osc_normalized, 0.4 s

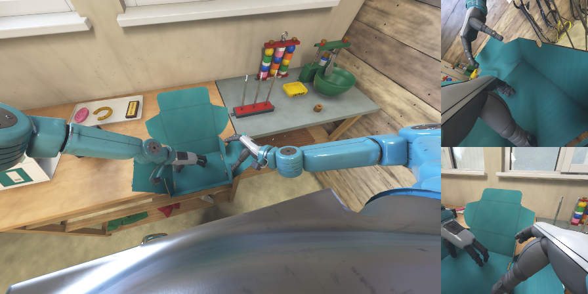R 368 -131 115, 16 61 -77, 99 -10 13, 96, tips 15 -13 123, 21 106 124, 4 107 126. L 402 30 15, 11 -2 -99, -1 100 -2, 96, tips 16 10 122, 21 -100 126, 4 -106 125. Base. Head -15 57. Camera 102 -18 609, 52 -14 -84, -27 -96 0

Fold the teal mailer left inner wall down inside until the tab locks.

[0.088, 0.011, -0.025, 0.101, 0.170, -0.007, -1.00, 0.000, 0.000, 0.000, 0.000, 0.000, 0.000, 0.000, 0.000, 0.000, 0.000, 0.000, 0.000, 0.000, 0.000, 0.000, -0.74, 0.000, 0.000, 0.000, 0.000, 0.000, 0.000, 0.000, 0.000, 0.000, 0.000, 0.000, 0.000, 0.000, 0.000]
